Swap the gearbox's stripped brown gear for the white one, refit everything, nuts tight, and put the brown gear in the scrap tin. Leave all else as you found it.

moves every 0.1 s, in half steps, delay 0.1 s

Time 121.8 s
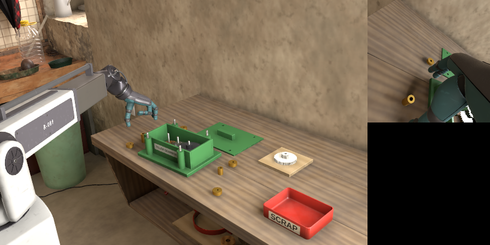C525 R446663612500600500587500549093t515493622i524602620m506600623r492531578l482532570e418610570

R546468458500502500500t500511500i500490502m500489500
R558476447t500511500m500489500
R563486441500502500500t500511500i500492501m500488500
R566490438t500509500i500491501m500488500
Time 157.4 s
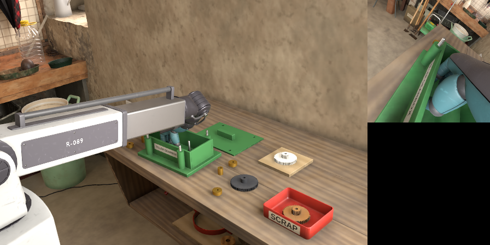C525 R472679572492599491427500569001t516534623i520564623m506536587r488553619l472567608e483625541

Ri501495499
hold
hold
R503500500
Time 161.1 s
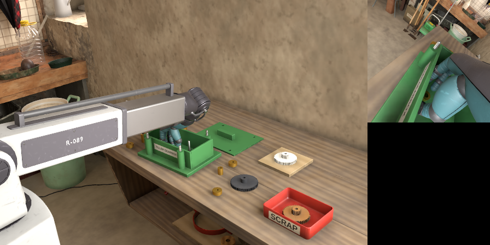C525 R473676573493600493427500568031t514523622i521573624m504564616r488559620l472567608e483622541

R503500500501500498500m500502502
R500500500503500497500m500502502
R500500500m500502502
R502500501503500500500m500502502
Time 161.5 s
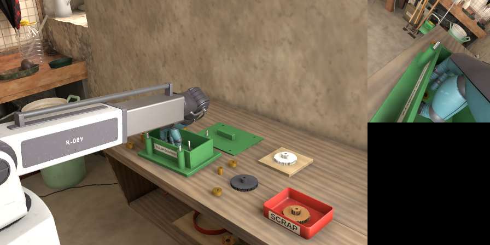C525 R473676573495600494427500568033t514523622i521574624m504567619r488559620l472567608e483621541

R502500501503500500500m500503502
R500500500503500497500m500503502
Rm500503502
R503500500501500498500m500503502r499500500
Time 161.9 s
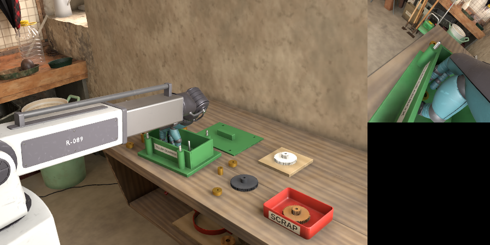C525 R473676573496600496427500569034t514523622i521574624m504570621r488559620l472567608e482621540

R503500500501500498500
R502500501503500497500
hold
R502500501503500500500r501500500
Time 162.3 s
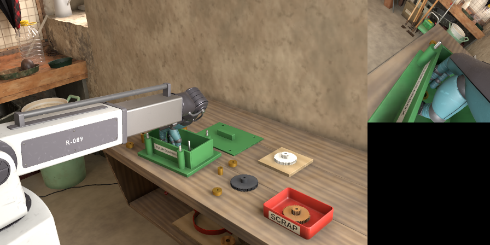C525 R473676573498600497427500569036t514523622i521574624m504573623r487559619l472567608e481621539

R502500501503500500500
R500500500503500497500r502501500
hold
R502500501501500498500
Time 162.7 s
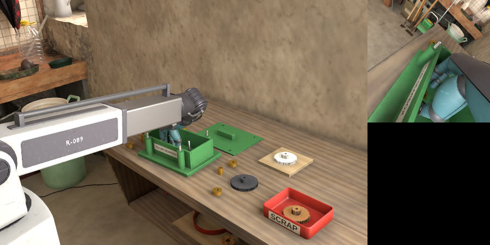C525 R473676573499600499427500569036t514523622i521574624m504573623r488559619l472567608e481621539

Rr499501500
Rr498502500
hold
Rr498502500
Rr498502501
Rr498503501
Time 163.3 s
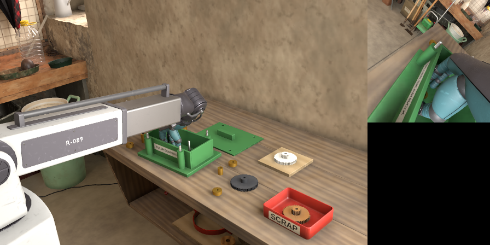C525 R473676573500600500427500569036t514523622i521574624m504573623r487559619l472567608e480621538

Rr499503502
Rr500503501
Rr502502501
Rr502500500
R501500498r502499499
R503502497r502498499
R504506498r500498499
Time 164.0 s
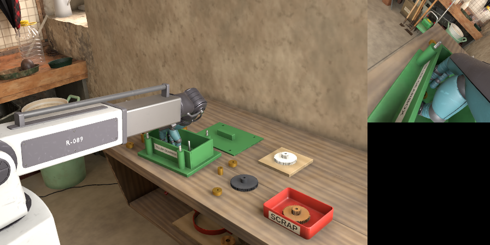C525 R473676573500600500427500569036t514523622i521574624m504573623r488561620l472567608e481621538

R504508498
R504508498r499500500
R503508500r499500500
R502508501
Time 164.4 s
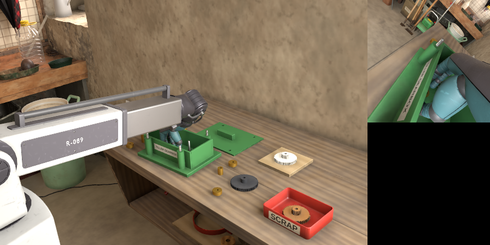C525 R474677573500600500427500569036t514523622i521574624m504573623r488559619l472567608e481622538

R500508500
R501506498
hold
hold
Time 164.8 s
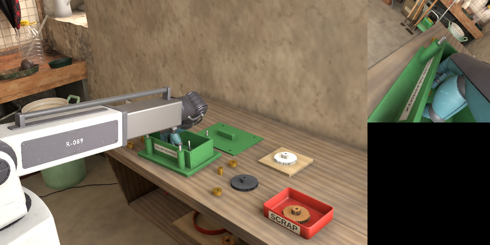C525 R474679573500600500427500569036t514523622i521574624m504573623r487559619l472567608e481624538

Rt501506500i500496500m500495500
Rt502514499i501496500m499496501
Rt503518497i501496500m499496501
Rt503518496i501496500m500495501
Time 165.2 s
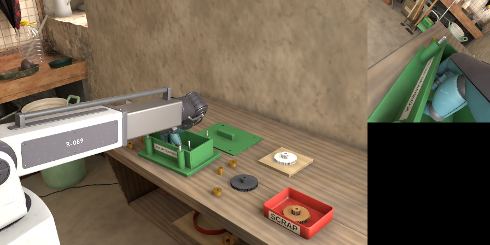C525 R474679573500600500427500569024t515531622i521571624m504569624r487559619l472567608e481624538

Rt503518495i500496500m500495500
Rt502513496i500496500m501495500
Rt502517493i499494499m501495500
Rt501519491i499493499m501494500
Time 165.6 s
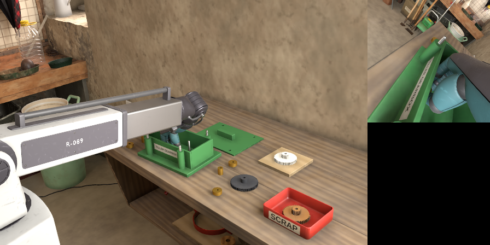C525 R474679573500600500427500569008t519545619i522569624m503568625r487559619l472567608e481624538

Rt501520489
R500504500t500520489i499491499
Rt499520488m500496499
Rt498521487
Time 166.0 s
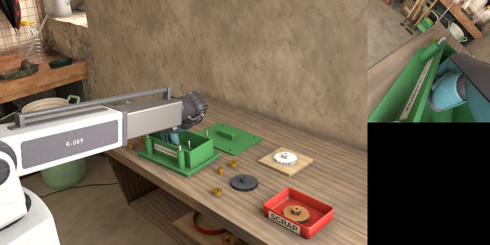C525 R474678573500600500427500569006t520549618i522571624m503568626r487559619l472567608e481624538

hold
R502500501
R502496501
R502492501
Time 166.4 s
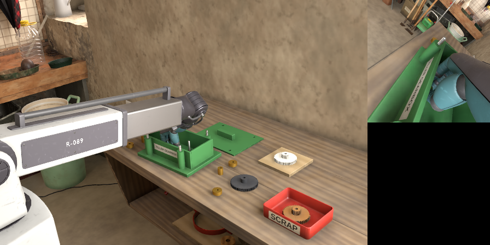C525 R474678573500600500427500569005t516551617i522571624m502573627r487559619l472567608e481623538

R502488501t500503498m501490498
R500482500t502503497
R501480498t504504495i499492499m502489497
R501476498t505509492i499495499m502492498
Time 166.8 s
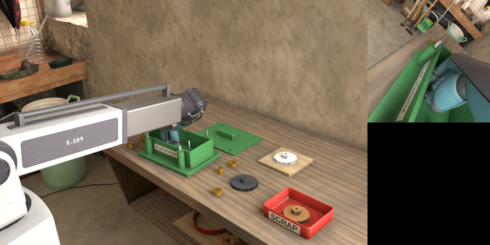C525 R474675573500600500427500569006t514548618i522567623m502571627r487559619l472567608e481621538

R502474501t506514490i499497499m501494499
R502472501t506518489m501495499
R502468501
R501468498t498502503
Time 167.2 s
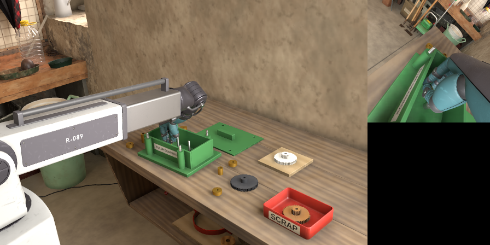C525 R474669573500600500427500569000t521554613i522568623m502572627r487559619l472567608e481616538

R501470498t496502503m501494499
R503472500t494503502
R502476501t493502501m501495499
R500488500t494502498i500498500
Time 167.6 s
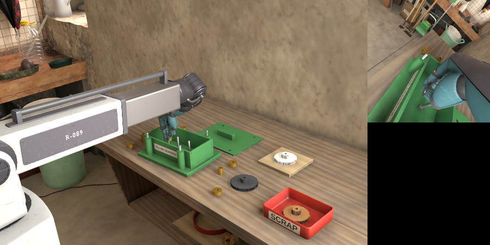C525 R474663573500600500427500569002t519552618i521565623m502572627r487559619l472567608e481610538

Rt495502496i500497500m501495499
hold
hold
R511496491
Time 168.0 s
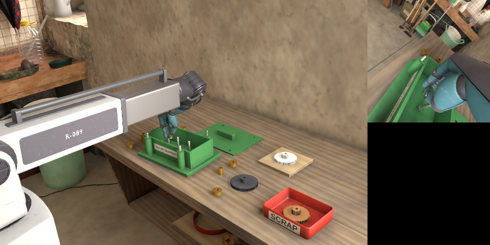C525 R474662573500600500427500569003t514549617i521563623m503573628r487559619l472567608e481609538

R520492480
R527490471
R537490463
R544492454
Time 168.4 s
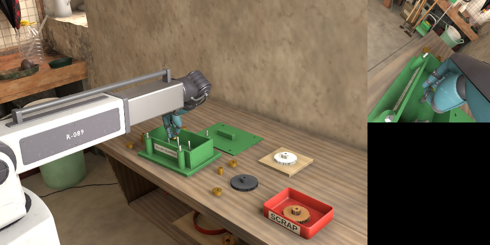C525 R478660568500600500427500569003t514549617i521562623m503573628r487559619l472567608e484608534

R551494449
R552496445
R552500445
R552502445
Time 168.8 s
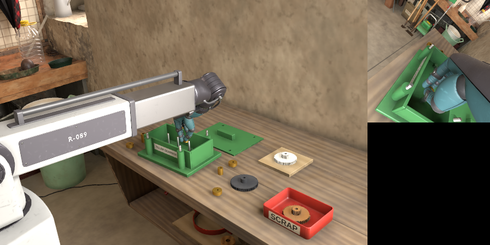C525 R488659558500600500427500569003t514549617i521562623m503573628r487559619l472567608e492607525

R552502445
R551506443
R545514441
R532526441
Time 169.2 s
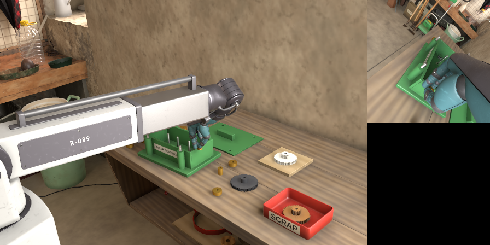C525 R500660544500600500427500569003t514549617i521562623m503573628r487559619l472567608e502607514

R520538446
R509552455
R502560467
R498558480
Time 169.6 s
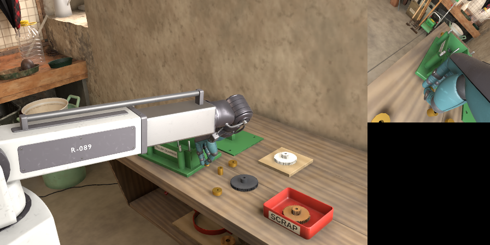C525 R504668534500600500427500569003t514549617i521562623m503573628r487559619l472567608e506615504

R499550489
R498540493
R500528497
R501516498
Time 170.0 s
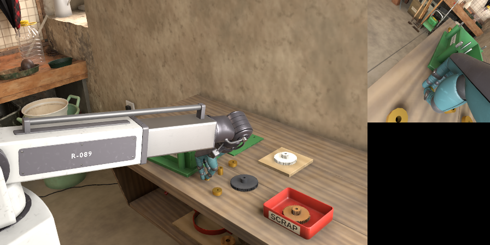C525 R503680530500600500427500569003t514549617i521562623m503573628r487559619l472567608e505624501

hold
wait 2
R500502500
R500504500
R502504501
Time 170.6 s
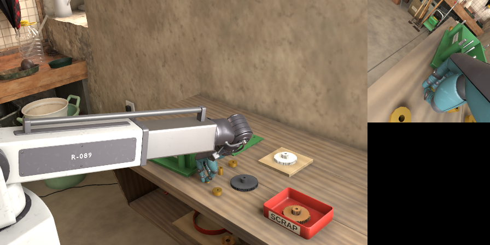C525 R503681530500600500427500569003t514549617i521562623m503573628r487559619l472567608e505626501

R502504501
hold
R500502500
hold
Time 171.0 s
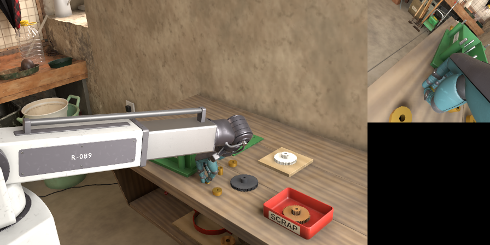C525 R503682530500600500427500569003t514549617i521562623m503573628r487559619l472567608e506626501

R502504501
R502500501
Rt501506498
Rt503509496
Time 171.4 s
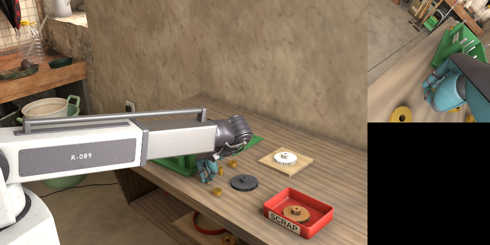C525 R503682530500600500427500569003t514549617i521562623m503573628r487559619l472567608e506626501

Rt504512494m501495499
Rt505515492
Rt504513492m501496499
Rt500502498
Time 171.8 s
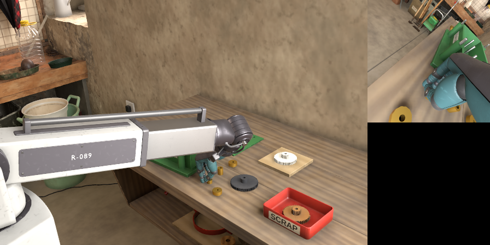C525 R503682530500600500427500569000t516555615i521564623m504569627r487559619l472567608e506626501

Rt498498500
Rt494483507i499504501m500505499
Rt496483505
Rt496484504i500504500
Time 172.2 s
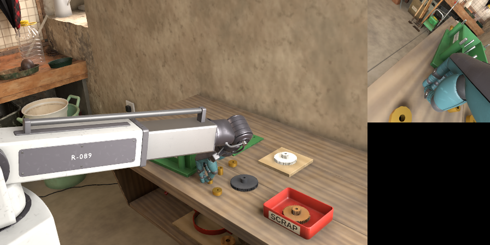C525 R503682530500600500427500569005t513548618i521566623m504571626r487559619l472567608e506626501

Rt497486501i500504500m500504499
Rt497488501i500504500m500504499
Ri500504500m500504499
Rt499496501i500504500m500504499
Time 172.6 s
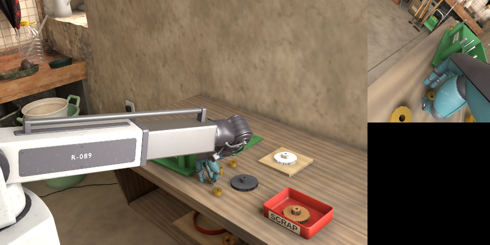C525 R503682530500600500427500569028t509531621i521571623m504576625r487559619l472567608e506626501

Rm500504499
Rm500504499
Rm500505499
Ri500499500m500505499
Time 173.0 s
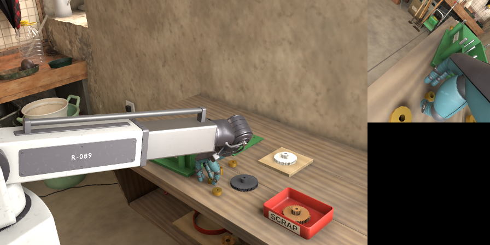C525 R503682530500600500427500569034t509529621i521575623m504580624r487559619l472567608e506626501

hold
hold
R500484500
R500468500
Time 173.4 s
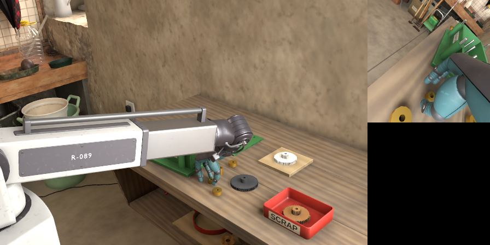C525 R503682530500600500427500569036t509529621i521574623m504585623r487559619l472567608e506626501

R500460500
R502460501
R502474501
hold
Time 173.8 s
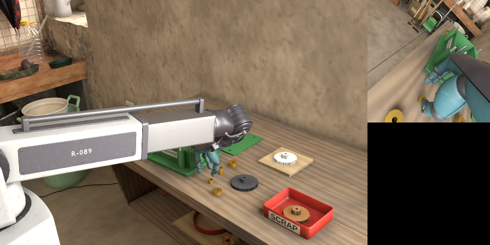C525 R503673530500600500427500569036t509529621i521574623m504585623r487559619l472567608e505619501

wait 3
Ri500501500
Rt501496501i501505500m500501500
Rt502484503i501515500m501506501r501494497l501496500
Rt504473502i502523497m502513500r502480482l505482494
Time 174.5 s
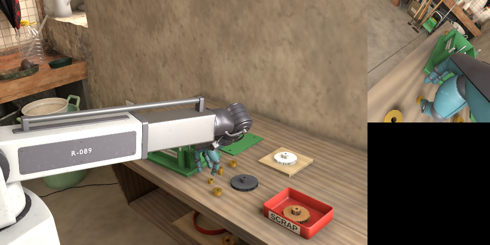C525 R503673530500600500427500569037t509528622i521575623m504585623r487559619l472567608e505619501

Rt505471500i502524496m502517500r503476470l508471480
Rt504475498i502517496m502514499r502481469l508471469
Rr501491475l505482471
Rr501498488l503493481
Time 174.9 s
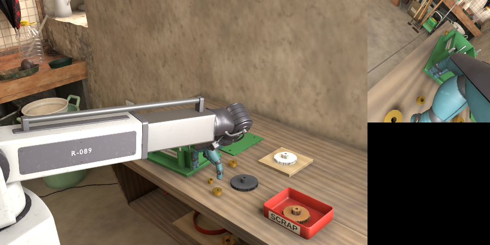C525 R503673530500600500427500569088t514498623i523601620m506602623r490535593l479540591e505619501

Rr501499494
R503500503500502500500t500501500i500498501m500498500r501499496l502500496
R518498507500512500500t500505500i500495502m500494500
R534496513500526500500t500508500i500492502m500491500r500499498
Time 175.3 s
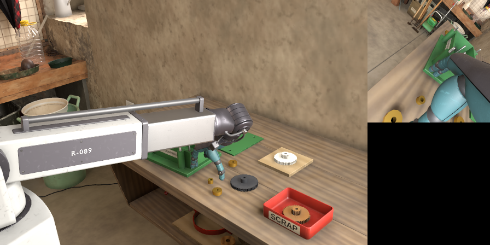C525 R503673530500600500428500569093t515491622i524604619m506604623r491532580l481533572e505619501

R551494520500540500500t500510500i500491503m500489500
R566494524500552500500t500511500i500490502m500489500
R573494528500560500500t500511500m500489500
R578492529501564498500t500511500i500492501m500489500
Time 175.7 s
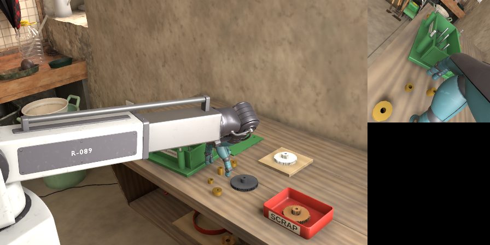C525 R514672534499600499450500587077t515501622i524593622m506592623r492532578l482533571e510618500

R579490530501564498500t500509500i500491501m500488500
R581490532501564498500t500507500i500490500m500488500
R581492532501564498500t500505500i500489500m500490500
R581492532500564497500t500505500i500491500m500495500
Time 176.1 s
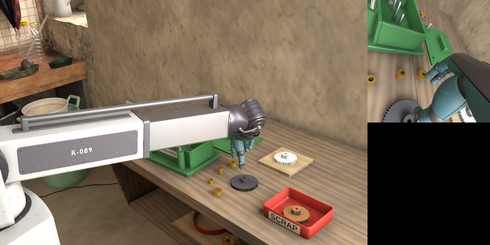C525 R531670541499600500496500600053t515513622i524583623m506578623r492532578l482533571e515616501

R578492532500564497500t500506500i500496500m500497500
R578490532501566498500t500507500i500496500
R578492532501564498500t500500499m500497500l501500499
R579492530500564497500t501507498i500492499m500494498r500499496l501499497
